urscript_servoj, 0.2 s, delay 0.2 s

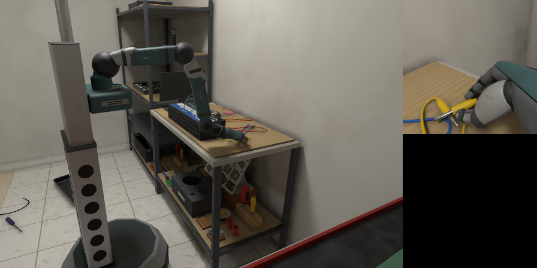R joints 22 76 92 -51 63, 677 -209 811, 74 28 -61, 38 -92 4, 11, tips 15 29 125, 15 66 125, 6 44 74. Torso joints 735. Base. Camera -190 -1230 1339, 48 80 -35, 86 -51 0
servoj([0.3825, 1.3305, 1.6141, -0.8908, 1.1062])
rq_move(226)
set_thumb([0.015, 0.029, 0.125])
set_index([0.015, 0.066, 0.125])
set_middle([0.006, 0.044, 0.074])
set_torso([0.735])
set_base([0.000, 0.000, 0.0000])

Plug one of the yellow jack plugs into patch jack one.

servoj([0.3811, 1.2270, 1.6538, -0.7470, 0.8977])
rq_move(219)
set_thumb([0.015, 0.027, 0.125])
set_index([0.015, 0.067, 0.125])
